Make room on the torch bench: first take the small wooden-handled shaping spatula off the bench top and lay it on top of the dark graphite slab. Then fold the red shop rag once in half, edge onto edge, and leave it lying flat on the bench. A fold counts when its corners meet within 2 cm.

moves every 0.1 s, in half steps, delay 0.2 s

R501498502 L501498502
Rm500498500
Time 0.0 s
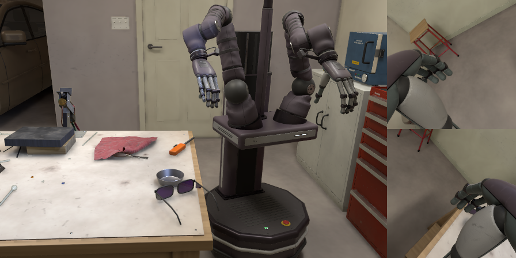C520 R513577554500600500537500407114t515476637i521609641m504609641r487610636l472611618e532504661 L618574530500600500463500593114t515524637i521391641m504391641r487390636l472389618e612507647

Ri498500500m500476498r500488501l500497502
Ri496500500m501444479r501451491l498472508
Ri495500500m502436453r502430464l501433494
Ri496500500m502459448r503444439l505427459
Rm502485466r502475454l506460441
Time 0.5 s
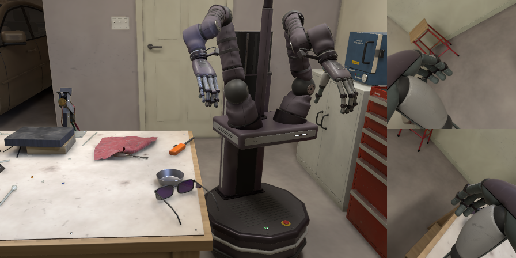C520 R513577554500600500537500407103t515476637i519609641m504577635r488587636l471601623e532504661 L618574530500600500463500593114t515524637i521391641m504391641r487390636l472389618e612507647

Rl504491459
Rm500499495r501499492l502502483
Rt500501500i500499500r500501493l501501494
R492502500499502502500t500511502i500488500m500500499
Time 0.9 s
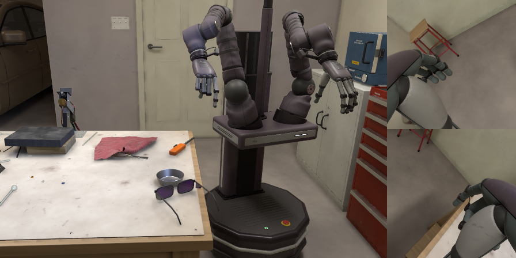C520 R513577554500600500537500407082t515475637i515609641m507535582r491531577l477531569e532504661 L618574530500600500463500593114t515524637i521391641m504391641r487390636l472389618e612507647

R476508497499504502500t500514502i500488500
R448520491498508506500t500515502i500489500
R421530485498514508500i500488500
R399540481497518510500i500488500
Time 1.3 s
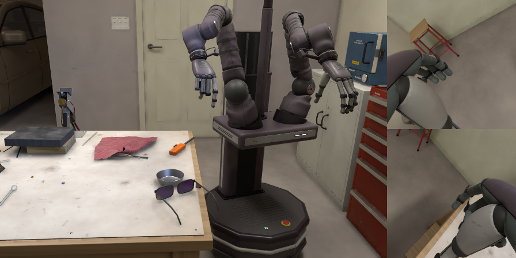C520 R512578554500600500536500407068t515484639i515599641m507535580r491532570l478532563e532503660 L618574530500600500463500593114t515524637i521391641m504391641r487390636l472389618e612507647

R387544480497520512500t500500497i500488500
R383548479497520512500t500504498i500488500
R383548479495520511500t500510499i500488500
R385552479495520511500t500511500i500488500
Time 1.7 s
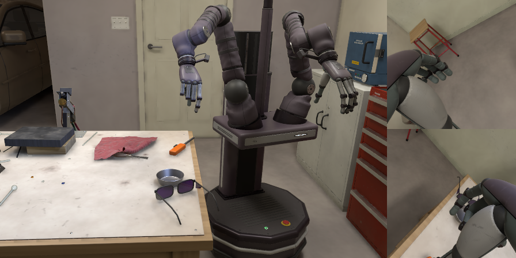C520 R497584551495600499528501404051t515494640i515584641m507535580r491532570l478532563e529502653 L618574530500600500463500593114t515524637i521391641m504391641r487390636l472389618e612507647

R385556479496520513500t500511500i500488500
R387564480496520513500t500509500i500495500
R392570479496522513500t500507500i500495500
R397576481496522513500t500507500
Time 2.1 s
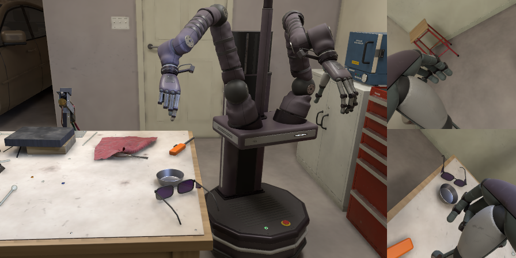C520 R478592547490599498517500402031t515506640i515568641m507535580r491532570l478532563e524502642 L618574530500600500463500593114t515524637i521391641m504391641r487390636l472389618e612507647

R405584483496522513500t500508500i500497500
R415590486496520513500t500503500
R425596487497518512500t500508498i501488496m500500498r500500499l500500498
R443586490497516512500t500504500i500499500m500499500r501500500l500500499
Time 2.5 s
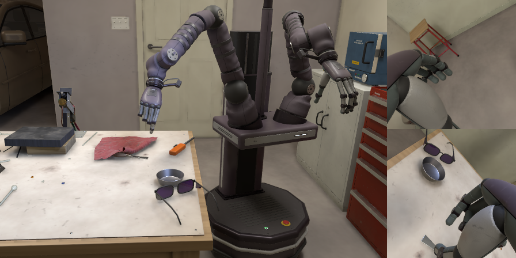C520 R462603544484599498507499400020t515515640i515563641m507535580r491532570l478532563e519504628 L618574530500600500463500593114t515524637i521391641m504391641r487390636l472389618e612507647

R460570495497514510500t500512498i501490497m500500499r500500499l500500499
R478544498t500500501i500506502m500500501r500500501l500500501
R490522499
Ri499507502
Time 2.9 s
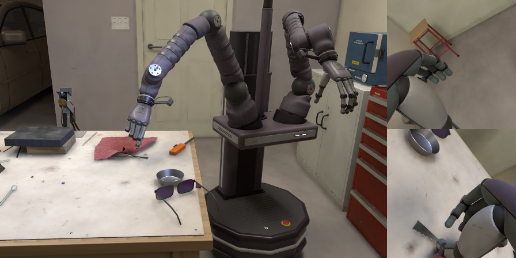C520 R449619541477597499496497400007t515524639i516557639m507535579r491532569l478532562e515509612 L618574530500600500463500593114t515524637i521391641m504391641r487390636l472389618e612507647

hold
R501498502
hold
hold
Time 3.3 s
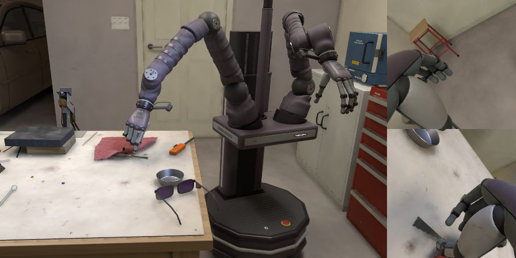C520 R447623541475597499494497400011t515522640i515562641m507535580r491532570l478532563e514511609 L618574530500600500463500593114t515524637i521391641m504391641r487390636l472389618e612507647

Rt500503499i500498499
R498500501t500502500i500498500
R496504501499502498500
R494508500
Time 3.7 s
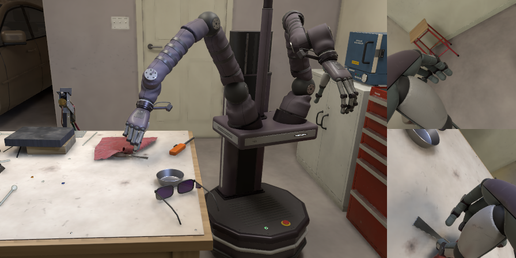C520 R447623541475597498494497400012t515522640i515562641m507535580r491532570l478532563e514511609 L618574530500600500463500593114t515524637i521391641m504391641r487390636l472389618e612507647

R493510502
R493510502
R493510502
R491508502
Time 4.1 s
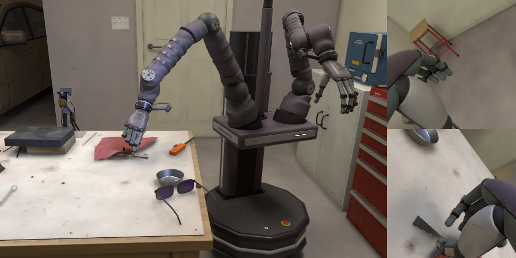C520 R447624541476597498493496400009t515524640i515561641m507535580r491532570l478532563e514512608 L618574530500600500463500593114t515524637i521391641m504391641r487390636l472389618e612507647

R491508502
R489508501
R489508501
R491508502
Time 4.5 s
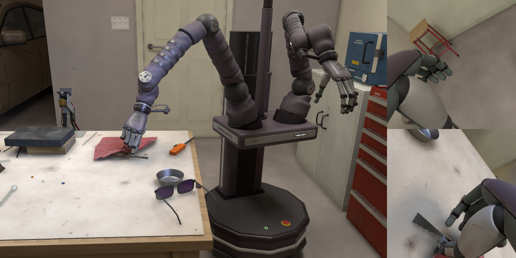C520 R445626541476597498493496400009t515524640i515561641m507535580r491532570l478532563e513513606 L618574530500600500463500593114t515524637i521391641m504391641r487390636l472389618e612507647

R491506504
R491508504
R493508502
R495510503
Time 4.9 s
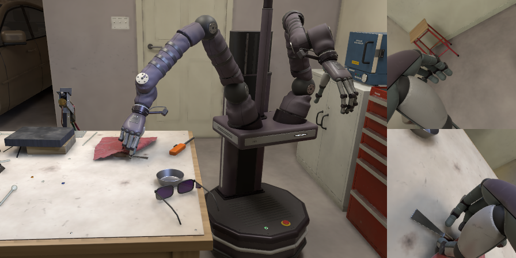C520 R443627540476597498493497400009t515524640i515561641m507535580r491532570l478532563e511514604 L618574530500600500463500593114t515524637i521391641m504391641r487390636l472389618e612507647

R501498502t499500500
R499498502
hold
hold
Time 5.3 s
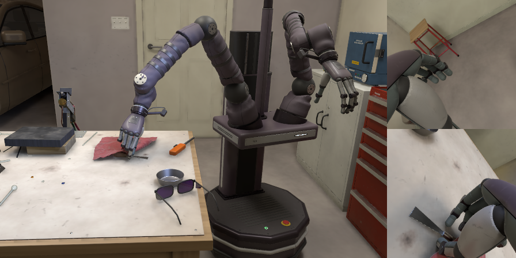C520 R442628541476597498493497400009t516524639i515561641m507535580r491532570l478532563e511515603 L619574530500600500463500593114t515524637i521391641m504391641r487390636l472389618e612507647

R501498502
Rt499499500
R499498502t499504500i500494500
R497498503t500505500
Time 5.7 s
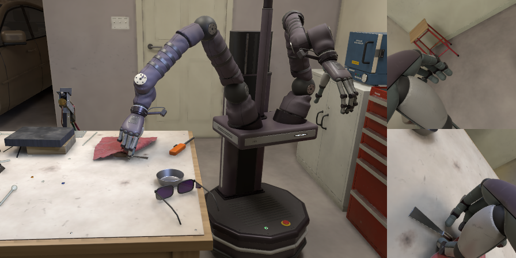C520 R442628541476597498493497400009t515524640i515561641m507535580r491532570l478532563e511515603 L618574530500600500463500593114t515524637i521391641m504391641r487390636l472389618e612507647

R495498503i500494499
Rt500504500i500494499
R498498501t500504500i500495500
Rt500504500i500496500
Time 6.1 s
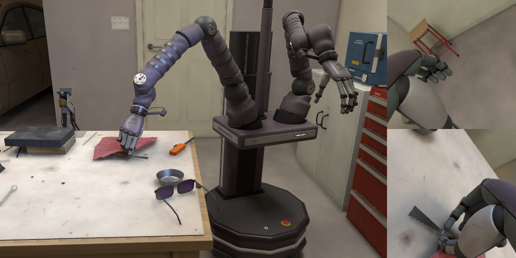C520 R442628541476597498493496400002t515528640i515555641m507535580r491532570l478532563e511515603 L618574530500600500463500593114t515524637i521391641m504391641r487390636l472389618e612507647

Rt500501500i500499500
Rt501507498i501493497m500500499r500500498l500500499
Rt501512497i502488495m500500496r500500496l500500497
Rt501514496i502486494
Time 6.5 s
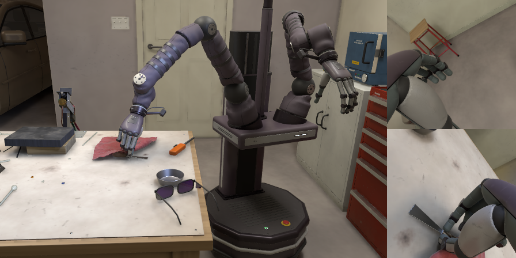C520 R441628541476597498493496400000t515530640i515551641m507535580r491532570l478532563e511515603 L618574530500600500463500593114t515524637i521391641m504391641r487390636l472389618e612507647

Rm500500496r500500496l500501497
Rm500500496r500501496l500501497
Rm500500496l500501497
Rm500500496r500501497l500501497
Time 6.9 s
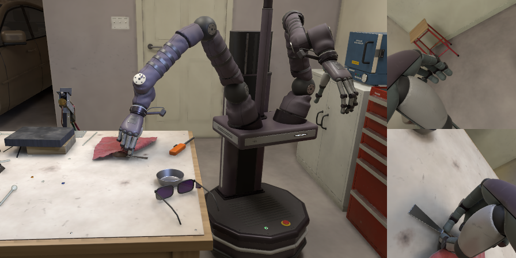C520 R441628541476597498493496400000t515531640i515549640m507535575r491532566l478532559e511515603 L618574530500600500463500593114t515524637i521391641m504391641r487390636l472389618e612507647

Rm500500496r500501497l500501497
hold
Rm500501497r500501497l500501497
hold
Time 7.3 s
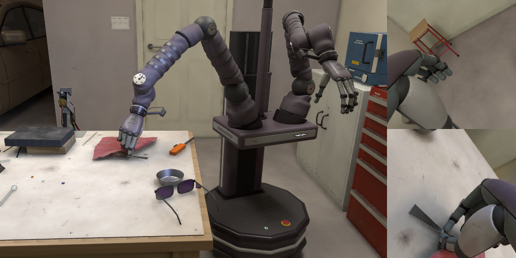C520 R441628541476597498493496400000t515532640i515549640m507535571r491533562l478534556e511515603 L618574530500600500463500593114t515524637i521391641m504391641r487390636l472389618e612507647

hold
R501498504m500501498r500502499l499501499
hold
hold
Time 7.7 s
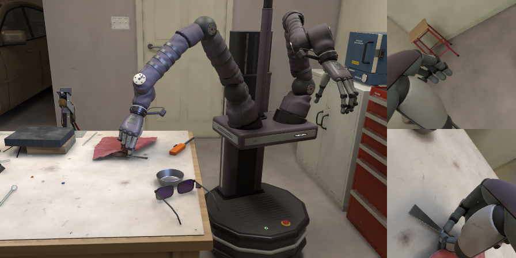C520 R441628541476597498493496400000t515532640i515549640m507536567r491535558l478535552e511515603 L618574530500600500463500593114t515524637i521391641m504391641r487390636l472389618e612507647

hold
R515496500
R531494501
R551494498
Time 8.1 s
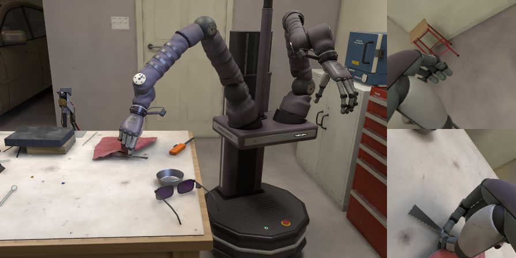C520 R441628541476597498493496400000t515532639i515550640m507537565r491537558l477536551e511515603 L618574530500600500463500593114t515524637i521391641m504391641r487390636l472389618e612507647

R561494497
R568494497
R571494498
R570488497
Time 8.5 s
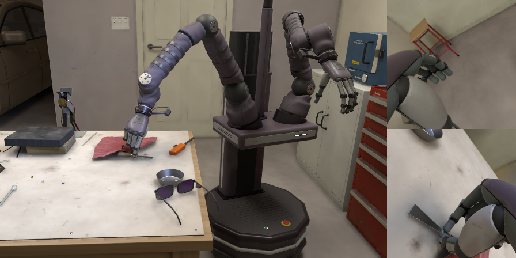C520 R448628541476597498493496400000t515532639i515549640m507537565r491537558l477536551e513513606 L618574530500600500463500593114t515524637i521391641m504391641r487390636l472389618e612507647

R563480497
R548470499
R532466499
R516474501
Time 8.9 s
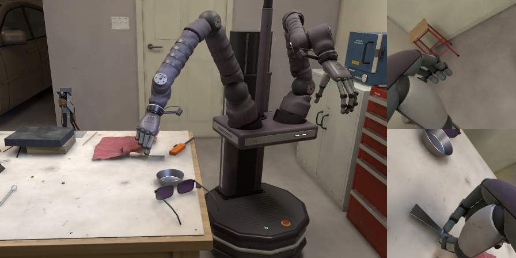C520 R457627540476597498493496400000t515532639i515549640m507537565r491537558l477536551e516509612 L618574530500600500463500593114t515524637i521391641m504391641r487390636l472389618e612507647

R508484500
hold
hold
hold
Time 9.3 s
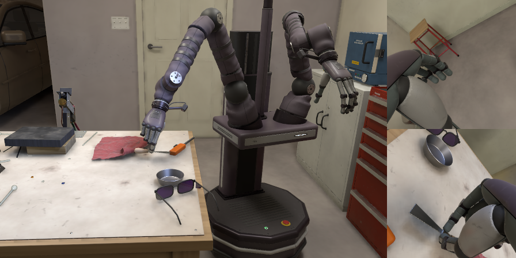C520 R463622540476597498493496400000t515532639i515549640m507537565r491537558l477536551e518507617 L618574530500600500463500593114t515524637i521391641m504391641r487390636l472389618e612507647

hold
R503482503
R503462503
R488436505499500502500
